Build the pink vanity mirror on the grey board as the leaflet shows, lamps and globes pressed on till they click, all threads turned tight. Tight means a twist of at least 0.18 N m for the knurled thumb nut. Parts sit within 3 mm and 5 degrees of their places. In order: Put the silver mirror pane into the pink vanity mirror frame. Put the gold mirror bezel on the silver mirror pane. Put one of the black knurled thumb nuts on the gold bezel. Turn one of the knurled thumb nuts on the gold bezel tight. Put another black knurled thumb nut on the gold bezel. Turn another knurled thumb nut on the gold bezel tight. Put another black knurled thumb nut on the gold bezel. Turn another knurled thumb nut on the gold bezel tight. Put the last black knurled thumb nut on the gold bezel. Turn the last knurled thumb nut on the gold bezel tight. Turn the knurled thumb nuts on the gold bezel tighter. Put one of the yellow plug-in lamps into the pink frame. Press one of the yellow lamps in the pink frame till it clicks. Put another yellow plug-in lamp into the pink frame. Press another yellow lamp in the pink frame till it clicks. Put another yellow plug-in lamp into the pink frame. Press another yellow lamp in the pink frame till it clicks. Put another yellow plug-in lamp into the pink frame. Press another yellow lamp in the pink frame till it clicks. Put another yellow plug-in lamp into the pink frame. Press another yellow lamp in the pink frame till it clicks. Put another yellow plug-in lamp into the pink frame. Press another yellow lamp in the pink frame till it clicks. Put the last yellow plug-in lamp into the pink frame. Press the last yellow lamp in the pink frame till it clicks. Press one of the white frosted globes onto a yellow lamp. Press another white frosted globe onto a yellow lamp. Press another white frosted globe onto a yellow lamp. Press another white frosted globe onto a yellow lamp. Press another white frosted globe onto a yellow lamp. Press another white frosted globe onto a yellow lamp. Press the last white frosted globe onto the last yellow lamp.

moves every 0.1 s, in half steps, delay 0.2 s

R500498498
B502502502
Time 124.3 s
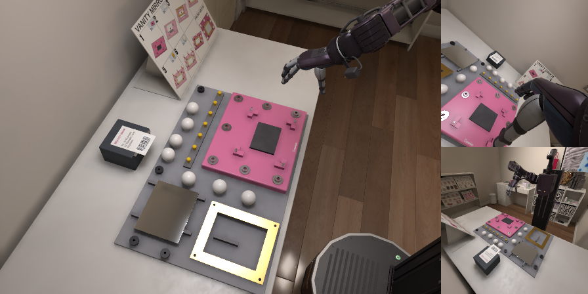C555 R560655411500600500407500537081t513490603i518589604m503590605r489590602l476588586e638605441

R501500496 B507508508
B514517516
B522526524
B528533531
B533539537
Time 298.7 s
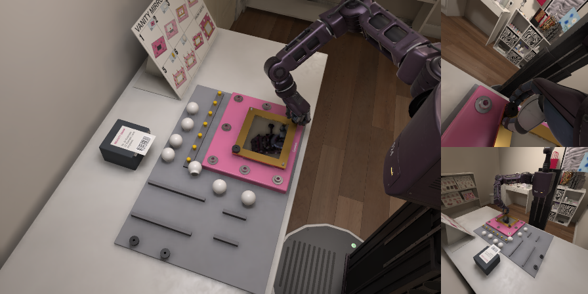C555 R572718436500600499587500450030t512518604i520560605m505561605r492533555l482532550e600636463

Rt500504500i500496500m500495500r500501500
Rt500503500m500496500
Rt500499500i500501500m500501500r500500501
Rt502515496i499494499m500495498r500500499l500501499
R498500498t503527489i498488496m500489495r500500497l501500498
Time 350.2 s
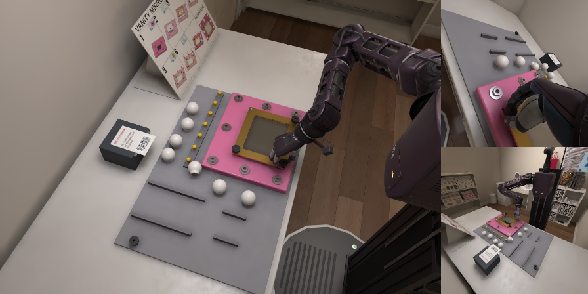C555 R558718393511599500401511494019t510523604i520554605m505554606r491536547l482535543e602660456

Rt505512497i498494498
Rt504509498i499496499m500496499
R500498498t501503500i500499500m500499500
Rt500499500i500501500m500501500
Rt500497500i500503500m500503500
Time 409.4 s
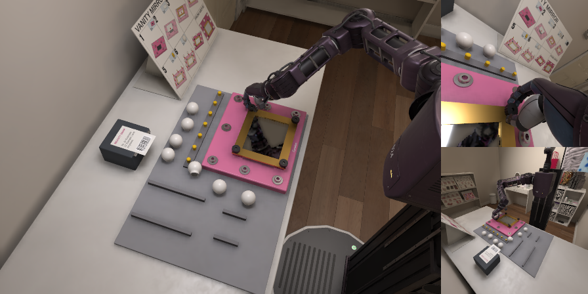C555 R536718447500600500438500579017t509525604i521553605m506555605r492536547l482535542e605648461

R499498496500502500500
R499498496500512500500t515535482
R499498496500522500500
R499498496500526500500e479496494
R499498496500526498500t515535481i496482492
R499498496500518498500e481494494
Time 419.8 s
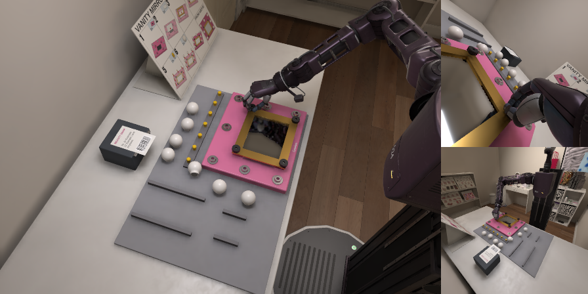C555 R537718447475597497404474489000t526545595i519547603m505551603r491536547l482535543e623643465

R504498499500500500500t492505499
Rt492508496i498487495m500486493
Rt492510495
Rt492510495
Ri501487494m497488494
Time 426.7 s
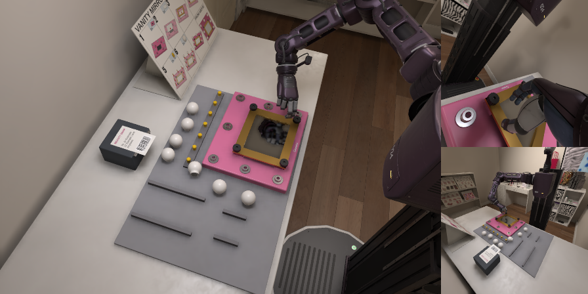C555 R564711439499599483509484402036t513515604i520563605m505564605r492533555l482533551e609630464

R520500490502462498500
R520498490502462498500
R518498489502466498500
R516498493502474498500
R511500494502482498500
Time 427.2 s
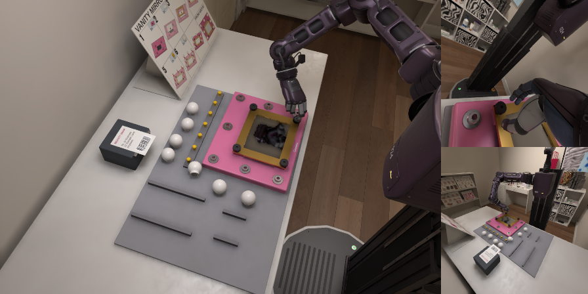C555 R570711437505599486544485412036t513515604i520563605m505564605r492533555l482533551e604629462

hold
hold
R500498498500500500500
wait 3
R499500496
hold
hold
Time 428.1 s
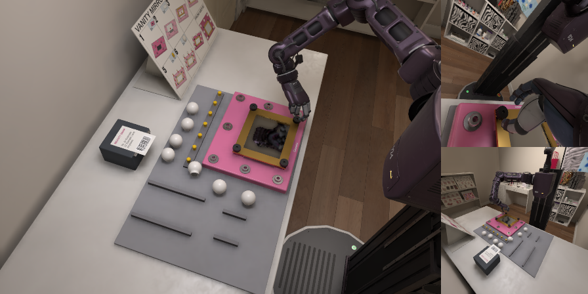C555 R572711436508599488554486417036t513515604i520563605m505564605r492533555l482533551e602628462

hold
R502512498t500503500i500498500m500499500e504516503
R506526499t501510498i499495499m500496499r500501499l501500498e506526503
R506530499t500505500i500497500m500498500r500501500l501500499e502524498
R506526499t500498500i500501500e502524500
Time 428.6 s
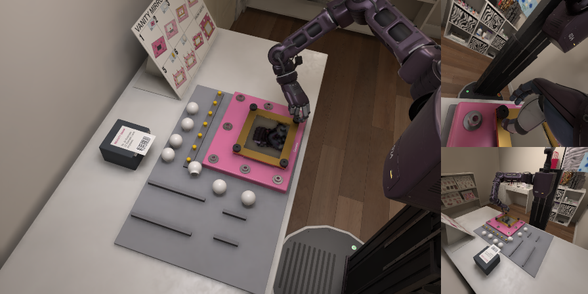C555 R572713436508599488554486417034t513517604i520562605m505563605r492533555l482533550e602629462

R504516499r500500501l500500501
hold
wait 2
Rt500504500i500498500m500499500
Rt501515497i499492498m500493498r500500498l500500498
Rt500506499i500497499m500497499r500500499l500500499
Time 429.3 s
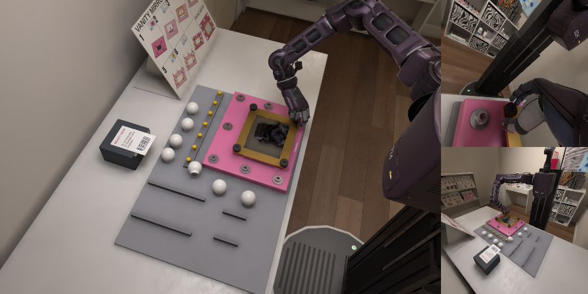C555 R573718436508599488554486417033t513517604i520562605m505562605r492534556l482533550e603634462

Rt501517495i499491498m499491497r500500498l500500498
Rt502521493i499489498m499490497r500500498l501500498
R501498496t504530487i498484496m499485495
R501498496500508500500i498485495r500500498l501500498
R500498498500522500500t504531485i498483494m500485494r500500498l500500498
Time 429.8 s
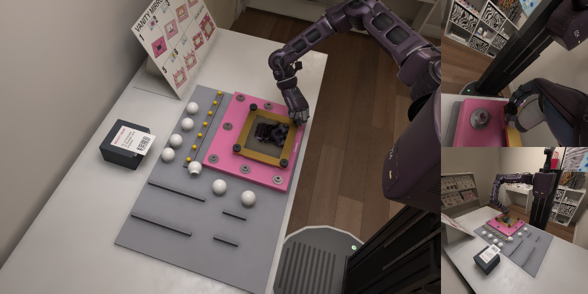C555 R573718436508599488554486417020t513525603i520557604m505557604r492534554l482533548e603634462

R500498498500530500500i498482494r500500498e539510509
R501498496500534500500m500485494r500500498l500500498
R503500496500534500500r500500498e543516510
R501498496500534500500
R501498496500536500500t506531485r500501498l500501499
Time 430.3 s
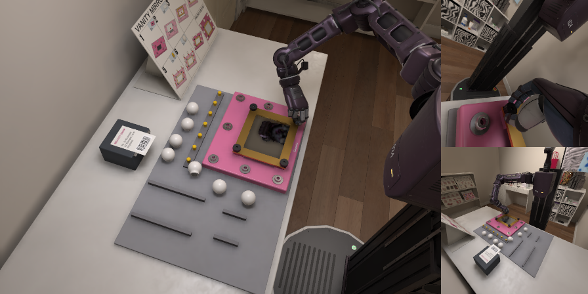C555 R573718436505599487537486408018t512526603i521556605m505556604r492534551l482533546e609635463

R503498496500536500500e544508506
R503498496500528500500
hold
Rt511531485r500501499l500501499
hold
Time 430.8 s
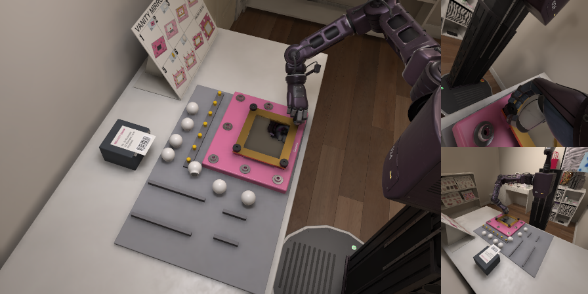C555 R573718436501599486508486401016t508526603i521555605m504555604r492535548l482534544e619638465

hold
R501498496500512502500t512532484r499501499
R501498496500522500500
R501498496500526500500
R501498496500524500500
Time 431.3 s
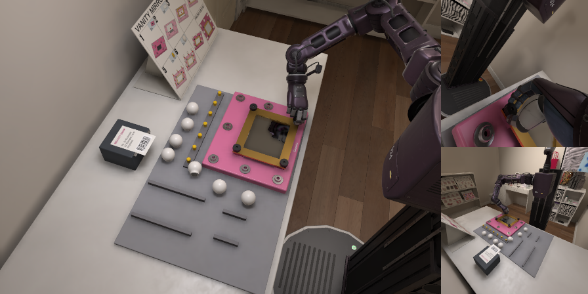C555 R573718436501599486506486401017t508526603i521555605m504555604r492535548l482535543e621638465

R501498496500516500500
Rt513532483i496483493
R501498496500502500500
hold
R498498498500502500500
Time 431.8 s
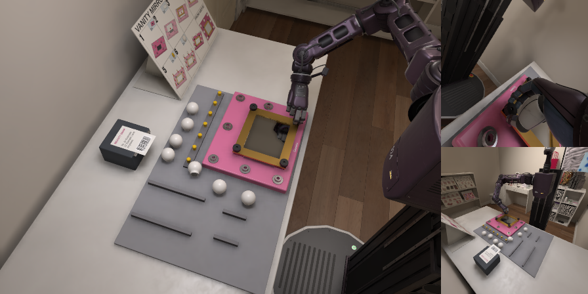C555 R573718436498599486488486402017t509525603i521555605m504554604r491536547l482535543e626637466

R498500498500512500500
R499500496500522500500
R501498496500526500500t507532484
R501498496500524500500
R499498496500516500500
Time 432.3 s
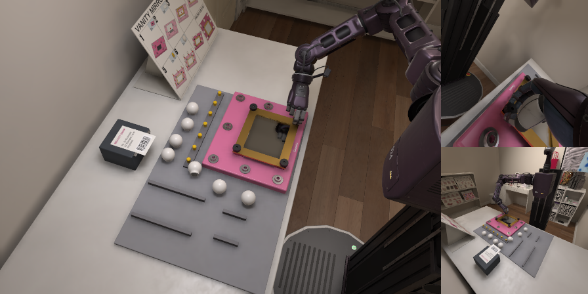C555 R573718436497599487480486403017t514525603i519555605m504554604r491536547l482535543e628637466

hold
hold
R498498498500512502500
R499498496500522502500
R499498496500528500500
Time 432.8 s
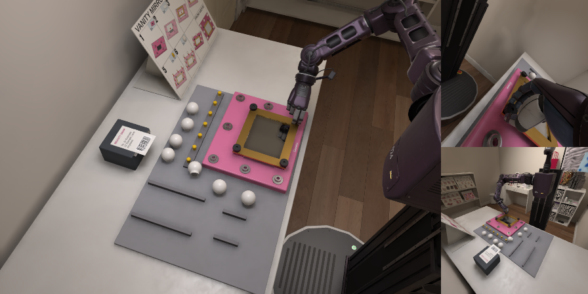C555 R573718436496599487470487406017t513525603i519555605m504555605r491536547l482535543e631637466

R499500496498526500500
R498498498500516500500
R498498498500508500500
hold
hold
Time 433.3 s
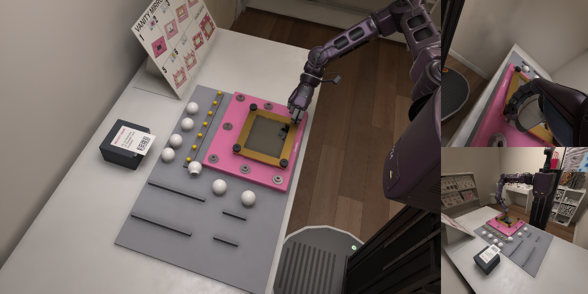C555 R574718436493599488453486413017t511525603i519555605m504555605r491536547l482535543e637637465

R496498497500516500500
R497498495500530500500i498484494m501484492
R498498498500524500500
hold
hold
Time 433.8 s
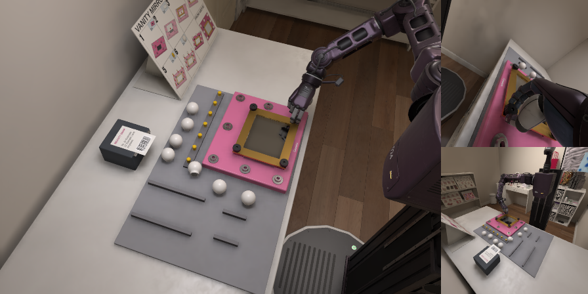C555 R574718436492599489443486419017t510525603i519554604m504555605r491536547l482535543e640637465

hold
R496500497500486500500t507518494i499492497m499492496
R496500497502470498500t500499500i500499500m500499500
R496500499502464498500t500498500i500502500m500502500
R496500499504464499500t499497499i499504500m500504500
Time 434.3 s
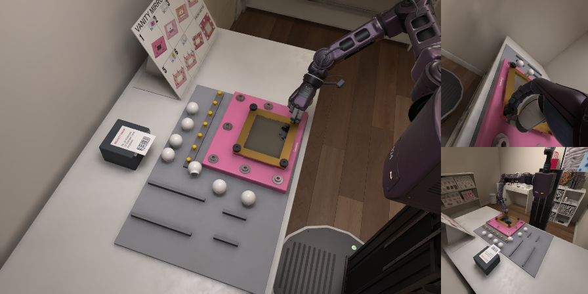C555 R574718436492599489444486419018t510525603i520554605m506556605r491536547l482535543e639637465

R498500498504462499500t500493500i499507500m500507500r500500501l500500501
R498498498504462499500t501493500i500509500m500507500r500500503l500499503
R498498500502462498500t502495501i500504501m499503501r500499503
R498500498502462498500t502499501r500498505l501498504
R498500498504462499500i500498500r500499503l500500503
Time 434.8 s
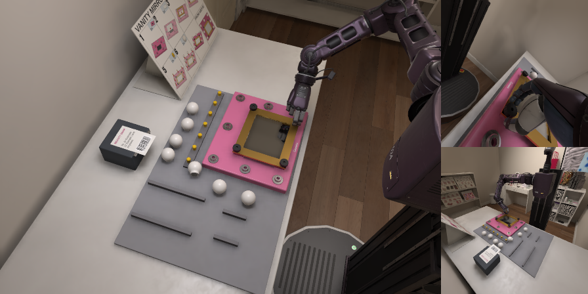C555 R573718436497599490474490404032t511517604i519562605m506562605r491536548l481535544e631637466

R498500498504462499500m500499500r500500503
R498498498504462501500r500500502l500500501
R500500498504462501500l501500501
R500498498504464501500
R500498498504464501500r500500501l501500501
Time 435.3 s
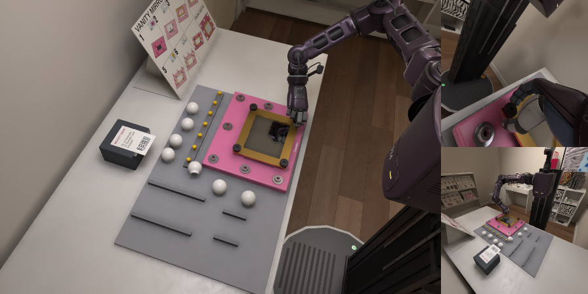C555 R573718436500600492509492401033t512516605i519562605m505563606r491535553l481534548e621638465

R498500498504462501500
R499500496504462501500
R501500496504462501500r500499501l500499501
R501498496504464501500
R500498498504464501500
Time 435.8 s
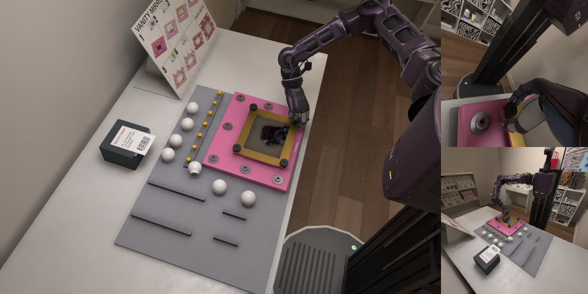C555 R573718436501600496542496409033t512516605i519562605m505562606r491534555l482533549e613638464

R500500498504462503500
R500500498504462503500e473492493
R500498498502466502500
R498498498502478500500
hold
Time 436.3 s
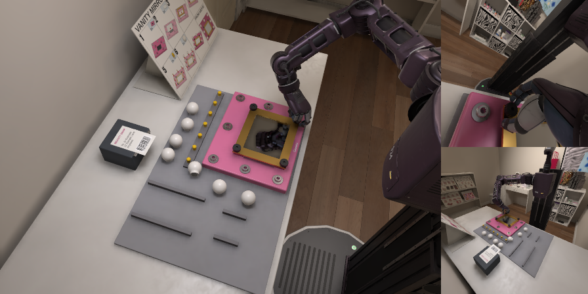C555 R573718436500600499570499429033t512516605i519562605m505562606r491533556l482532550e606637463

hold
hold
R503498496t500504499i500499500m500497499
Rt501514497i500495499m500493498r500501498l500501498
R501500496t500505500i500496500m500495500r500501500l500501500
R501500496t500502501i500497501m500496501
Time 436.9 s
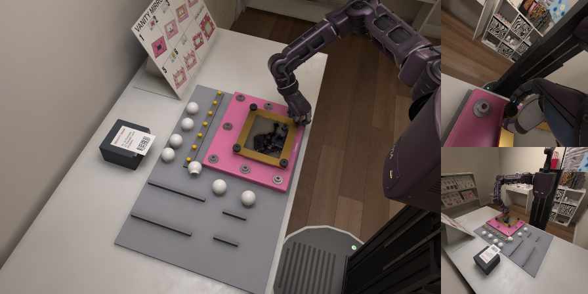C555 R573718436500600500577500436032t512517604i519562605m505562605r491533556l482532550e604637462

Rt500495501i500498501m500502501r500500501
Ri500496500
Ri500494500
Rt500504499i500498499m500497499
Rt501519496i499492498m500490497r500500498l501500498
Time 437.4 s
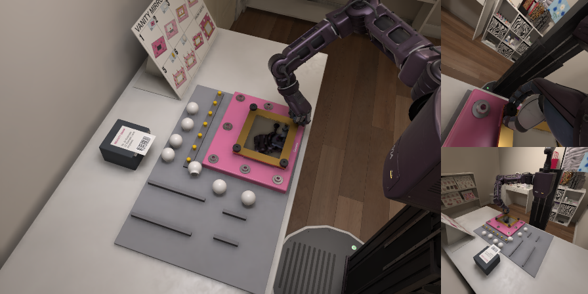C555 R573718436500600500577500436026t513520604i520557606m505559606r491534555l482533550e604637462

Rt503531489i498486495m499484494
Rt504531487i498483494m499486494r500500497
R500498498500502500500t503522492i498487496m499490496l501500498
R500498498500514500500i498487495r500500498
R500500498500528500500r500500498l500500498
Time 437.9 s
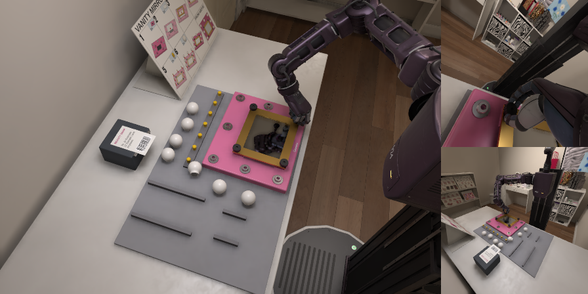C555 R573718436500600500577500436018t512525604i520556605m505555604r491534554l482533548e604637462

R502500498500534500500r500500498l500500498
R502498498500534500500t505525489i498486495m500488495r500500498
R500498498500534500500t507528487i498484494m500487494r500500498l500500498
R500498498500536500500t509531485i498483494m500485493r500500498
R501498496500536502500t511531485r500501498l500501498
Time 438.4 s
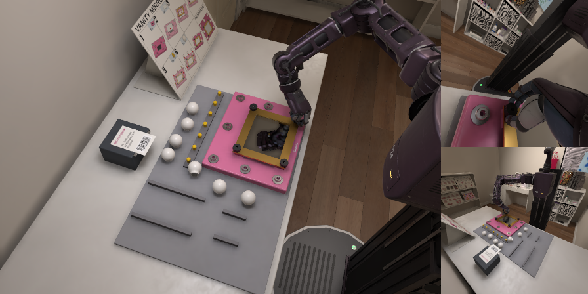C555 R573718436500600500561500421018t509524604i520555605m505555604r492534551l482533546e609637463

R503498496500532502500
R500498498500520500500t514530486r500501499
hold
Rt514531485m499484493r500501499l500501499
hold
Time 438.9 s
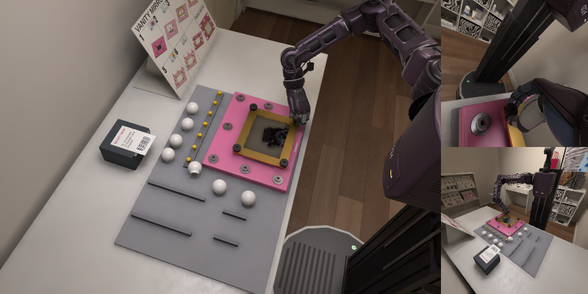C555 R573718436500600499538500407016t505525603i521553605m506555604r492535548l482534543e615637465

R500498498502504500500t515532484
R501498496502518500500
R501498496500528500500
R501498496500522500500
R500498498500510500500t516532483m499484492
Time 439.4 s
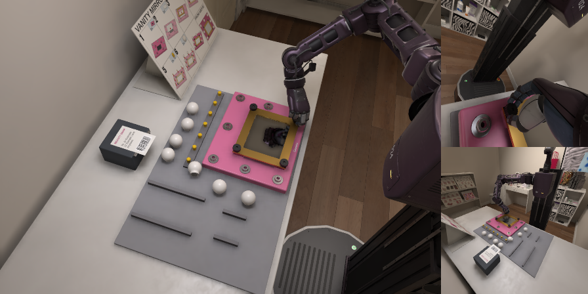C555 R573718436500600500529500404016t507525603i521553605m506555605r492536547l482535543e616637465

hold
hold
R501498496500518500500t517532483i496484493m498483491
R501498496500530500500
R501498496500524500500
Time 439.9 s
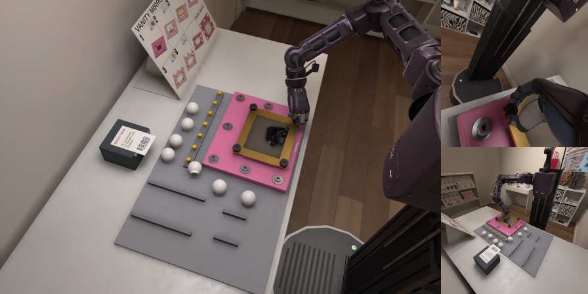C555 R573718436500600500522500403016t508525603i521553605m507556605r492536547l482535543e619637465

Rt518532483m497482492
hold
hold
R498498498500488502500t511518494i497492497m498490496
R496498497500474500500t499500500i500499500m501500500
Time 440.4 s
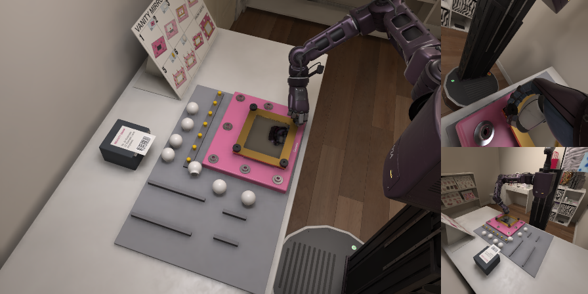C555 R573718436500600500510500400016t508525603i522552604m507556604r492536547l482535543e622637465

R496498497500468500500t500498500i500502500m501502500
R496498497500466500500t500496500i500504500m501504500
R498500498502470500500t502492500i500508500m500508500r500500501l500500501e472494497
R498496498502478500500t504492500i499509500m498507500r500497503l501497503
R498478500500490500500t504496501i498506501m498502501r500498505l500499503
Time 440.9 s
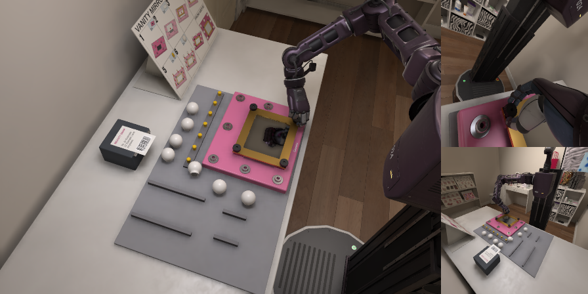C555 R573718436500600499534499406023t508521604i522556605m508559605r492536547l482535543e617638465

R496464501498502500500t503498501i498503501m498500501r500499503l501498505
R480468507496516501500i499501500r500500502
R465484512492528501500m499500500r500501503l500499503
R459496515490534500500r500500504
R457498514492536501500l500500501
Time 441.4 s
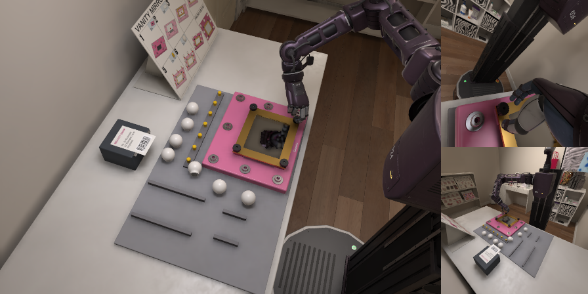C555 R570712437499600498533498405036t512515605i520563605m506563606r492534552l482533548e616635465

R457498514492536501500l500500501
R459498515490536500500
R459500515489536502500
R459500515491536502500
R459498515491536502500
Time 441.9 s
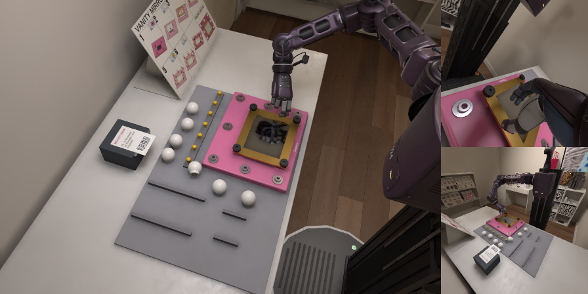C555 R559712441497599489500489401036t512515605i520564605m505563606r492534555l482533550e613637464

R459498515492536501500
R457498514492536501500
R459500513491534502500
R461500513491534502500
R461498513491534502500
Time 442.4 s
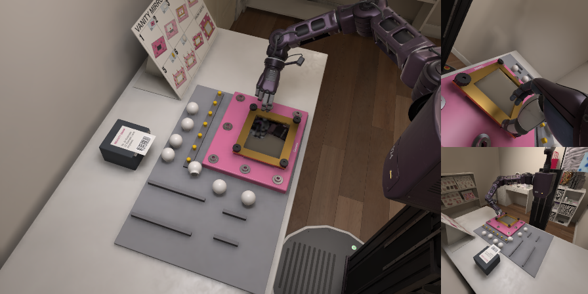C555 R547712445492598482469480407036t512515605i520564605m505563606r492534555l482533550e611640464

R468498510494528501500
R479498506496520501500
R489500502498510502500
hold
R500498498500500500500
